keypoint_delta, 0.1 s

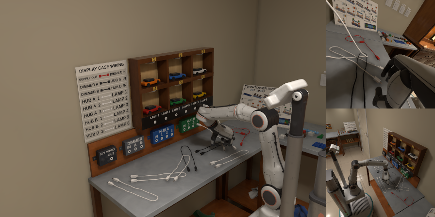R 342 802 1653, -2 98 20, 99 0 12, 23, tips 23 35 156, 24 97 156, 9 62 105, -14 57 94, -31 55 85. Base. Camera 835, -1 31 95, 100 4 0

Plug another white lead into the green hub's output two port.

R507501488515501504496501496t501506499i501492500m500500500r500500500l501500500 B500500500
